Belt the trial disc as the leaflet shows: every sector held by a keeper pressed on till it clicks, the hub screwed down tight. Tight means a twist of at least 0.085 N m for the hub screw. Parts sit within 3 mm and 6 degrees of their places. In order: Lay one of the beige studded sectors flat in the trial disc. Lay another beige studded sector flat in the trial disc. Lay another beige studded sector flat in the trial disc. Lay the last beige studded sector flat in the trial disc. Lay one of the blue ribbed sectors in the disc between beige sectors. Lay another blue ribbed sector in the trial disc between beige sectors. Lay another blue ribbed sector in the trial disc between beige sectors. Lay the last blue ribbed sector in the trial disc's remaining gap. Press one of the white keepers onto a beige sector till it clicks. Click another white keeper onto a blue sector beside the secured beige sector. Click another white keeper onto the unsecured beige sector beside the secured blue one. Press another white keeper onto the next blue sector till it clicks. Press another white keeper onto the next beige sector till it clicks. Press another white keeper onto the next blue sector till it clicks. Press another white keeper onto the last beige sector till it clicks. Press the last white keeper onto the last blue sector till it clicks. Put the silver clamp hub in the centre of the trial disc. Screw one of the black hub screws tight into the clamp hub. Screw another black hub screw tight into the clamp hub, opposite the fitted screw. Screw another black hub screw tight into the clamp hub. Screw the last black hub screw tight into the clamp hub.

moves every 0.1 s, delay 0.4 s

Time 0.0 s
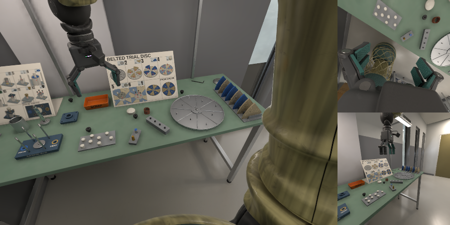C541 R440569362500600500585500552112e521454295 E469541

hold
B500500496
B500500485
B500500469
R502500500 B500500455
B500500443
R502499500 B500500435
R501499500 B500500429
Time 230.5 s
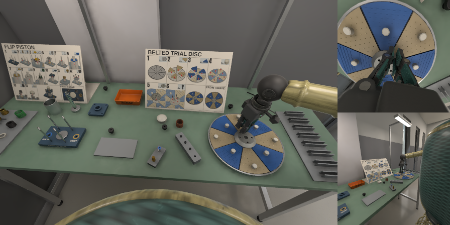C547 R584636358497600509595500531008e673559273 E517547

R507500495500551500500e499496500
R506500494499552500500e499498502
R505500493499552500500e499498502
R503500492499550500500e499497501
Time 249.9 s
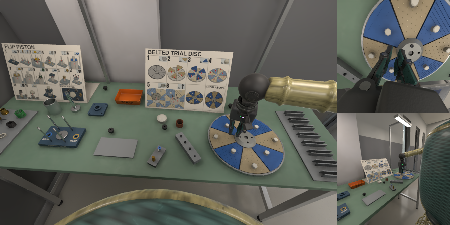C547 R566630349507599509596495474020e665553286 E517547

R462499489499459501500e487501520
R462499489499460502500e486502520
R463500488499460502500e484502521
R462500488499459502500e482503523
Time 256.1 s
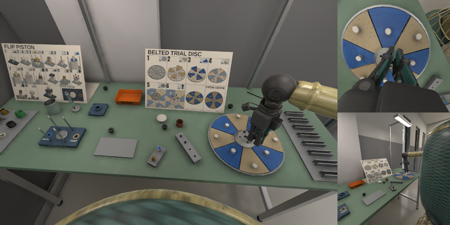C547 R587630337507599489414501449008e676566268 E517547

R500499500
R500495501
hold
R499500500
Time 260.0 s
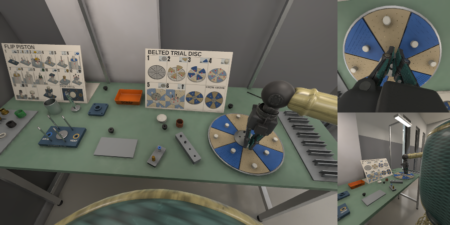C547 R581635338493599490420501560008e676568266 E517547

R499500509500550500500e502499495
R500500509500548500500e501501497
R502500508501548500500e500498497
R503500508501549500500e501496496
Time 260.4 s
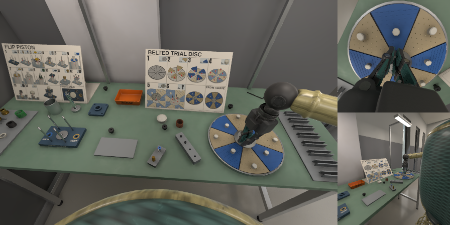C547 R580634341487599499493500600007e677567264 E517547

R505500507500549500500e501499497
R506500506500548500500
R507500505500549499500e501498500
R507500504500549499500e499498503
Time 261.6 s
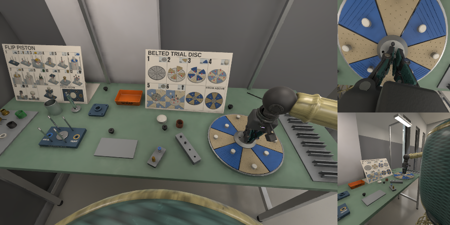C547 R586635345505599513590501457007e677566264 E517547

R502500494500541500500e498501505
R501500495500528500500e498501504
R500500498500513500500
hold
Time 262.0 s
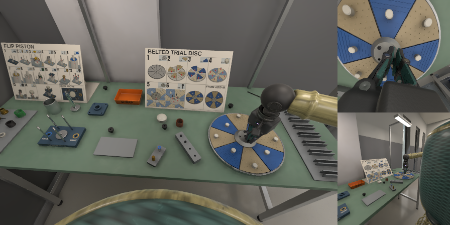C547 R589635342512599505531501405007e676565266 E517547

hold
R499500500499499500514
R499499501499496500508
R499499503500484500500
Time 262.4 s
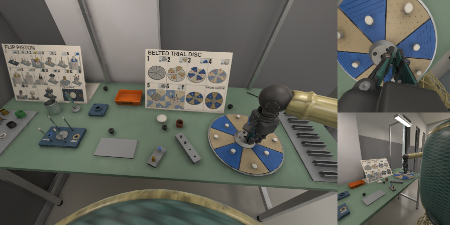C547 R589635342513599503513502401007e676566267 E517547

R498500505501471500500
R497500505500460500500e502500495
R495499506500453500500e502503495
R494499506500451500500e503503494
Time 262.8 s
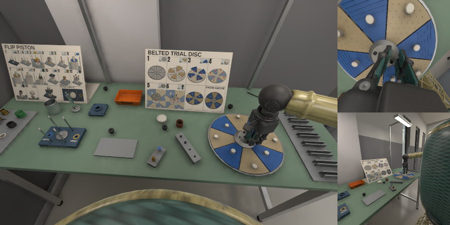C547 R589635342512599504523501403016e676565267 E517547

R494500505500450500500e502502495
R493501503500450500500e503501493
R492500502501450500500e502499493
R492500500500450500500e502502495
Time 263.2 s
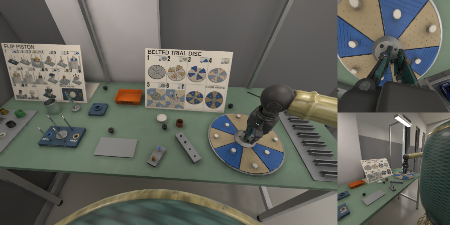C547 R587634345508599511577501437016e677565265 E517547

R492499499500450500500e503502494
R492500498500450501500e502502495
R493500497500450500500e501504498
R494499496500450500500e500502500
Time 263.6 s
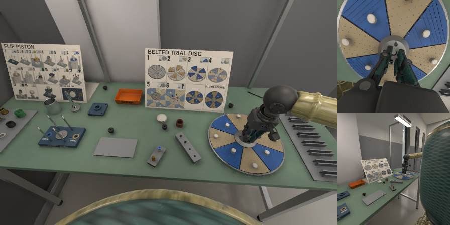C547 R584634346499599513600500506016e677566263 E517547

R494501494500450500500e499501501
R495500493500450500500e501501499
R497499493500450500500e499500502
R499500493500450500500e499501503
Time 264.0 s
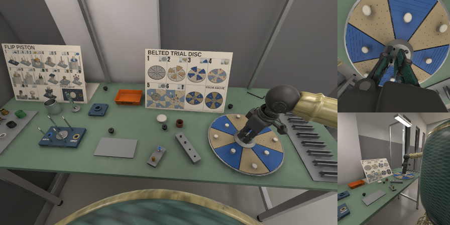C547 R581635344490599508562500578016e678567262 E517547

R499500493500451500500e499501504
R501500492500450500500e497501506
R502500493500450500500e498501505
R504500494500450500500e498500505
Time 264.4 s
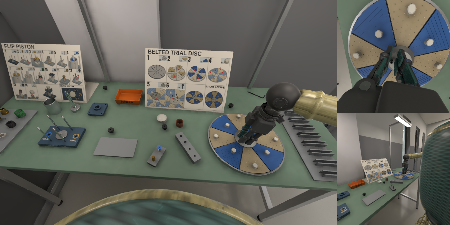C547 R580634341487599501502499600016e678567263 E517547

R505500494500449500500e497502507
R506499496500448500500e498500506
R506501497500448500500e497499507
R507501498500448499500e497501507
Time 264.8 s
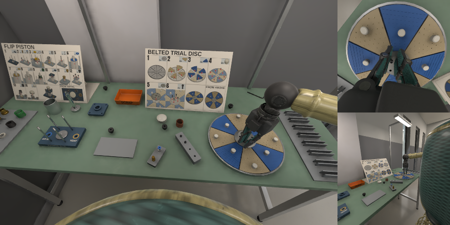C547 R581634338491599491427499569016e677567264 E517547

R508499500500447499500e497498507
R507500501500449500500e498498504
R506500502500455500500e499500502
R505499502500464500500e499499501
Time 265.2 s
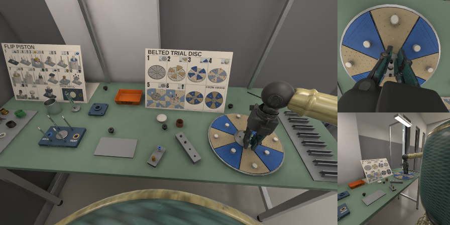C547 R584635337499599488400500507016e676568267 E517547

R502499501500479499500e499497502
hold
R499500500500499500500
hold
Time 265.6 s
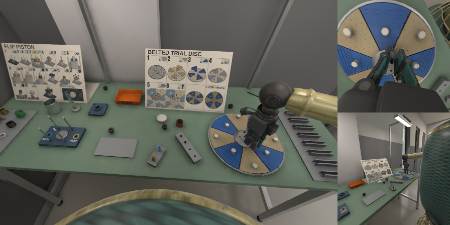C547 R587635338507599490417500444016e676567268 E517547

hold
R500499500500502500484
R499499500500505500500
R497500499500516500500
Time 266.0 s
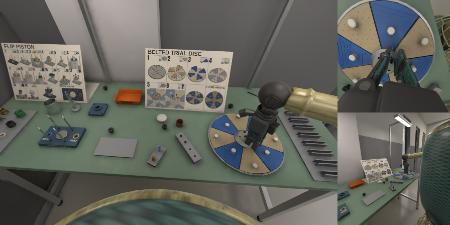C547 R587635338508599491421501439016e676566268 E517547

R496500498500529500500e499502501
R494500498500541500500e501504498
R493500499500548500500e501503497
R492500500500552500500e502501495
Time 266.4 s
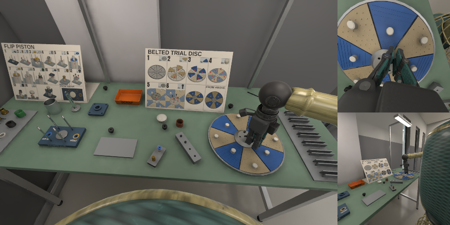C547 R587635337507599490414501448008e676566268 E517547

R492500502500552500500e503500494
R492500503500552500500e502502495
R493500505500552500500e502501495
R494500506500552500500e503498493
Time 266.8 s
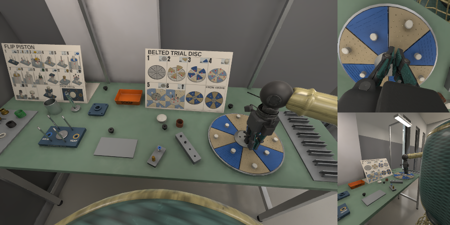C547 R583635337497599488403500523008e676567267 E517547

R495500507500551500500e503498493
R496500507500550500500e503500493
R498500508500550500500e502501495
R499500508500550500500e503499494
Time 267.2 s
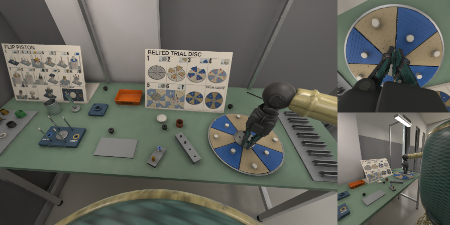C547 R581635339489599493446500584008e677567265 E517547

R501500508500550500500e502498495
R502500508500550500500e501499497
R503500507500550500500e500499499
R505500507500550500500e500497499
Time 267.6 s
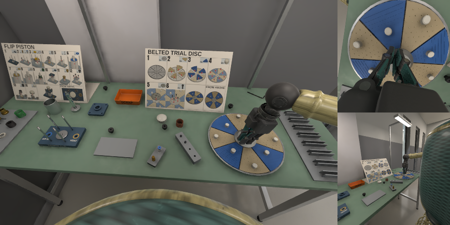C547 R580635342487599501508500600008e678567263 E517547

R506500506500550500500e500498500
R506500504500550499500e499500503
R507500503500550499500e499499504
R507500502500550500500e498497504
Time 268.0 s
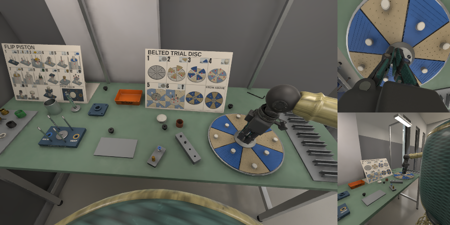C547 R581635345490599510573501568008e678566262 E517547

R508500500500550500500e498498504
R507500499500550499500e499498505
R507500497500550499500e498498506
R506500496500550500500e497501507
